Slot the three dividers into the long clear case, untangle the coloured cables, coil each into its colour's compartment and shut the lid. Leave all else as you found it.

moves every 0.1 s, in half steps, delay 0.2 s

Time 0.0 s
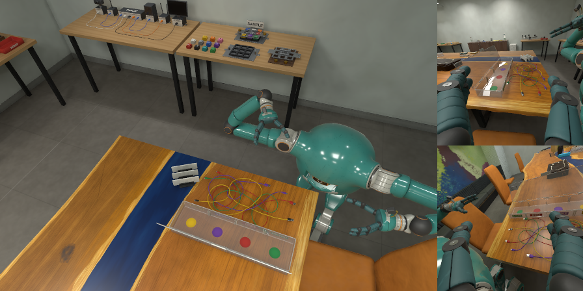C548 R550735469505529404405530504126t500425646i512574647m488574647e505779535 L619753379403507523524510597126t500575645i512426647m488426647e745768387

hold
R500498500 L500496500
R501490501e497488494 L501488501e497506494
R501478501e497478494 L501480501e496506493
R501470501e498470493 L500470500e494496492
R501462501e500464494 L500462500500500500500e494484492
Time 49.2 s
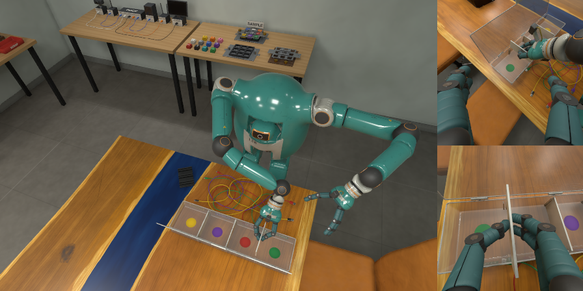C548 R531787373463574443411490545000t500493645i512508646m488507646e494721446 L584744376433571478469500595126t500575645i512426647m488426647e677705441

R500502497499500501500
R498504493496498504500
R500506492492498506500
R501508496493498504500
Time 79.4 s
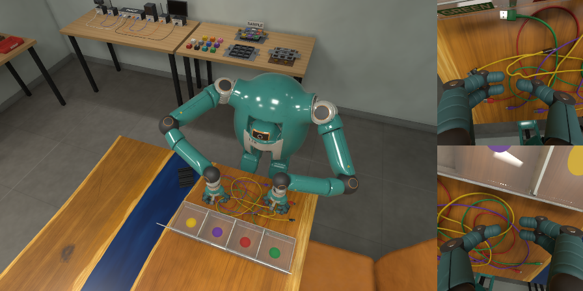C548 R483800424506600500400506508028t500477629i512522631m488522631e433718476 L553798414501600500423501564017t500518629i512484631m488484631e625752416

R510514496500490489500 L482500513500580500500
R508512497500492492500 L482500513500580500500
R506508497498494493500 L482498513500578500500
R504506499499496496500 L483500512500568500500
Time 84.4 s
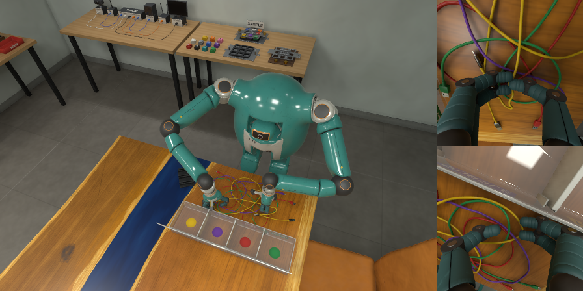C548 R482812425517598501402517496028t500477629i512522630m488520630e432725479 L545811422500600499534501594000t500507629i512497630m488497630e619751414

hold
hold
R499494501t500505500i500495500m500497501 L500498497500498500500
R497484500499502501500m500496501 L500498494500494500500
R494480500500508506500i500495500m500495500 L503496491500490500500
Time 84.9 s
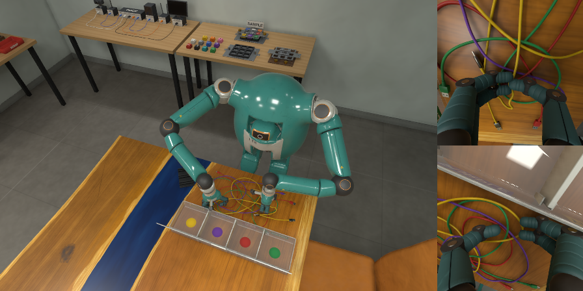C548 R482812425517598501402517496028t500477629i512522630m488521630e432725480 L545811422500600499534501594000t500507629i512497630m488497630e619751414

R493482499502512510500t500499500i500499500m500499499 L504494490500488500500
R490484499500516514500t500502499i500498499m500498499 L504494490500486500500
R489484500500518517500t500499500i500499500 L503496489500486500500
R486484500500518514500t500502499i500497499m500496499 L501496490500488500500
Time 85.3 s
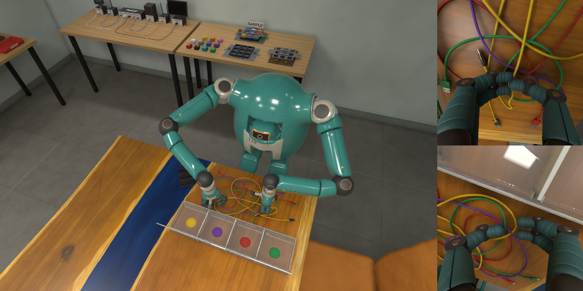C548 R480808425512599500401512503020t500481629i512517630m488517631e431721479 L545810420500600499526501597000t500507629i512497630m488497630e620751414

R490486502500516511500t500501500i500499500m500499500 L503496491500490500500
R494492500500510508500t500503499i500498499m500499499 L503498494500494500500
R497494500500504506500t500501501i500500501m500501501
R497498500500502503500 L499500499500498500500
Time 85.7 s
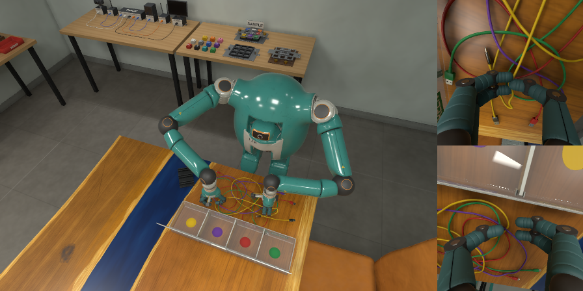C548 R478805425502600499401502516016t500482629i512516630m488515630e432719478 L546809418500600499518501598000t500507629i512497630m488497630e620751414

Ri500501501
L500500500
hold
hold
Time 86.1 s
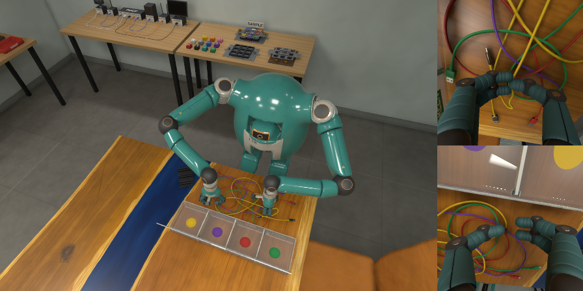C548 R477804425500600499401500517016t500483630i512516631m488515631e432719478 L545809417500600499517501599000t500507629i512497630m488497630e620751414

hold
R506508500500492500500
R510516501500486500500
R509524503
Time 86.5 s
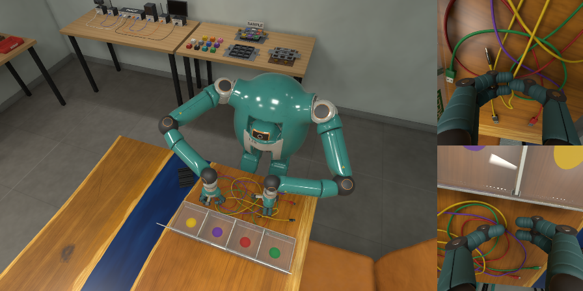C548 R477804425500600499401500516016t500483630i512516631m488516631e432719477 L546809417500600499517501599000t500507629i512497630m488497630e620751414

R506528503500496500500
R503526500
R500522500
R501514501
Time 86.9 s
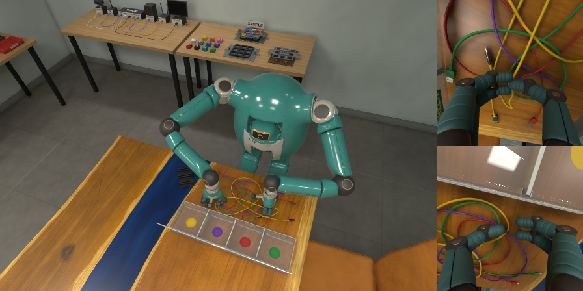C548 R479810425500600500401500510016t500483630i512516631m488516631e434722476 L546809418500600499517501599000t500507629i512497630m488497630e620751414

hold
hold
hold
R500504500
R500506500
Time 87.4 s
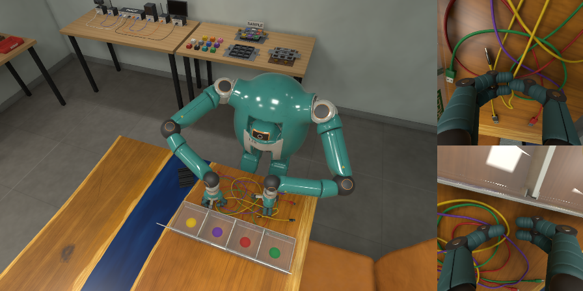C548 R479812425500600500401500510016t500483630i512516631m488516631e434723476 L546809417500600499517501599000t500507629i512497630m488497630e620751414

R500508500t500499500
R499510499
R500500500
hold
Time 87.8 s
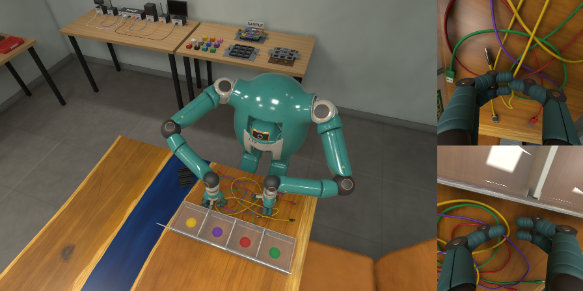C548 R479813425500600499401500510015t500484628i512516631m488516631e434724476 L546809418500600499517501599000t500507629i512497630m488497630e620751414

Rt500498502
hold
R499500499
hold
Rt500501501i500497500m500497500
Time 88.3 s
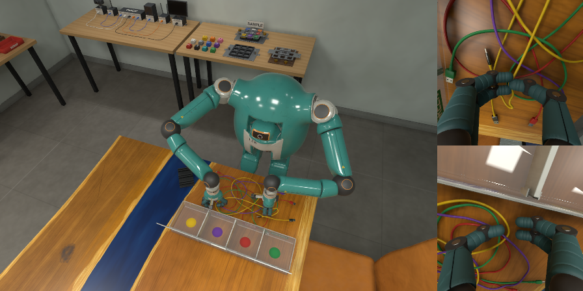C548 R479813425500600500401500510016t500483629i512516631m488516631e434724476 L546809418500600499517501599000t500507629i512497630m488497630e620751414

Rt500505501i500495500m500495500
Rt500505500i500495500m500495500
Rt500504500i500495500m500495500
Rt500504500i500495500m500495500
Ri500495500m500495500
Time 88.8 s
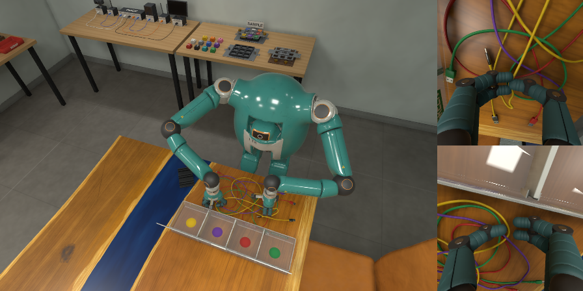C548 R479812425500600499401500510007t500487630i512511631m488510631e434724476 L546809418500600499517501599000t500507629i512497630m488497630e620751414

Rt500504500i500495500m500495500
Rt500504500i500495500m500495500
Rt500505500i500495500m500495500
R499504501t500505500i500495500m500495500
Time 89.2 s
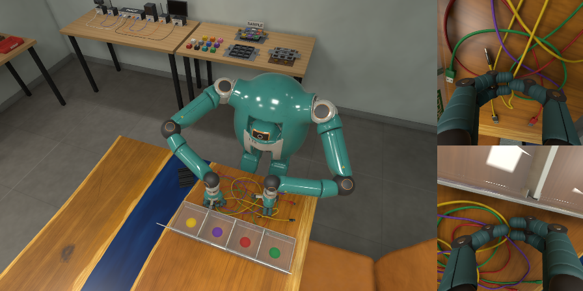C548 R479812425500600499401500510000t500490630i512505631m488505631e434724476 L546809418500600499517501599000t500507629i512497630m488497630e620751414

Rt500501499i500499499m500498499
R499504501t500505497i500496497m500495497
Rt500508495i500494496m500493495
R500502500t500508495m500492496
Ri500495497
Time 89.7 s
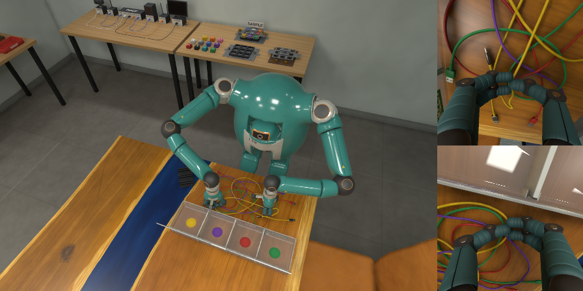C548 R479813425500600499401500510000t500493629i512502630m488503631e434724476 L546809418500600499517501599000t500507629i512497630m488497630e620751414

hold
Ri500495497
R500500500
Lt500496497i500503498m500502498
Lt500504499i500494500m500494500
Lt500511500i500487500m500487500
Lt500513502i500485501m500486501
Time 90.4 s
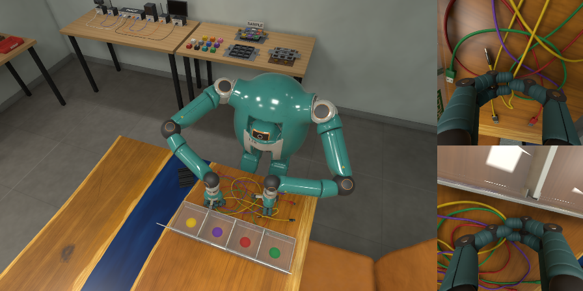C548 R479813425500600500401500510000t500495628i512501629m488499630e434724476 L546809417500600499517501599000t500507629i512496630m488496630e620751414

Lt500509501i500487501m500487501
Li500491500m500491500
Li500498500m500497500
Li500501500m500501500
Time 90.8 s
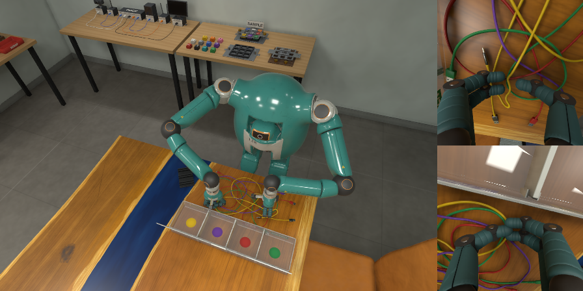C548 R479813425500600500401500510000t500495628i512501629m488499630e434724476 L546809417500600499517501599020t500519630i512481631m488482631e620751414

Li500503500
Lm500502500
hold
hold
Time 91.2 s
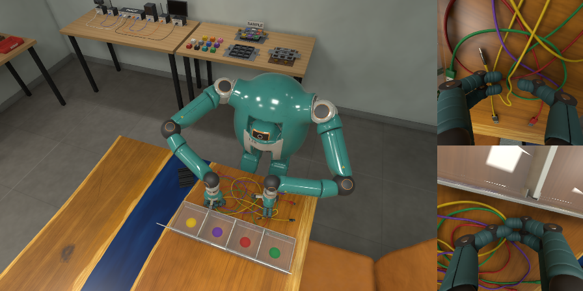C548 R479813425500600500401500510000t500495628i512501629m488499630e434724476 L546809417500600499517501599021t500520629i512481631m488481630e620751414

R496492501
R490482504 L500498500
R485478504m500496497 L500484500
R480482503 L500468500500502500500
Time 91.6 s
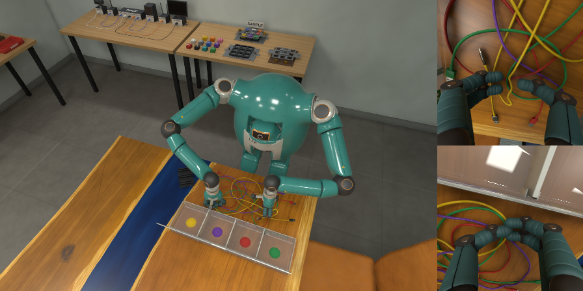C548 R478811426500600499401500510000t500495628i512501629m488499630e433722477 L546809417500600499517501599020t500520629i512482631m488482630e620751414

R477486503 L499468499500518500500
R480490503t500500501i500502500m500504500 L496476496500538500500
R487494502 L493484496500562500500
R494498500t500501500i500501500m500502500 L491488494500584500500
